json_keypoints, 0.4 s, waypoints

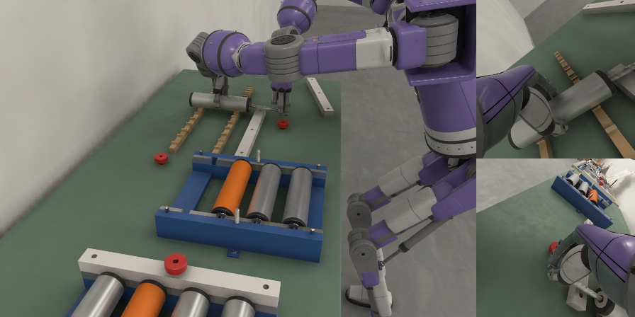R 401 -36 836, 0 0 -100, -4 100 0, 5, tips 15 37 124, 24 58 125, 6 57 125, -10 40 62. L 608 -42 845, -2 0 -100, 4 100 0, 42, tips 15 -18 125, 21 -74 125, 4 -75 125, -12 -74 121. Base. Camera 303 1131 1345, 18 -84 -51, -98 -21 1
{"right": {"points": [401.1, -35.9, 955.8, 401.7, -48.7, 835.8, 400.7, -23.8, 835.7], "thumb": [15.2, 37.2, 123.9], "index": [23.9, 57.9, 124.8], "middle": [6.3, 56.6, 125.2], "ring": [-9.8, 40.2, 62.0]}, "left": {"points": [610.5, -42.0, 965.5, 609.3, -11.5, 845.4, 606.9, -73.2, 845.6], "thumb": [15.2, -17.7, 124.6], "index": [21.5, -74.2, 125.2], "middle": [4.0, -74.5, 125.2], "ring": [-12.4, -74.2, 121.1]}, "base": [0.0, 0.0, 0.000]}

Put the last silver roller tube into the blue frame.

{"right": {"points": [406.6, -36.6, 958.2, 407.2, -46.9, 838.3, 406.4, -26.9, 838.2], "thumb": [16.2, 51.6, 118.7], "index": [22.7, 51.5, 122.4], "middle": [5.7, 49.2, 121.6], "ring": [-9.8, 40.8, 57.7]}, "left": {"points": [610.4, -42.1, 966.2, 609.0, -19.0, 846.1, 607.1, -65.9, 846.3], "thumb": [15.4, -41.7, 119.5], "index": [21.1, -61.4, 122.4], "middle": [4.2, -67.4, 123.1], "ring": [-12.0, -71.4, 120.8]}, "base": [0.0, 0.2, 0.000]}
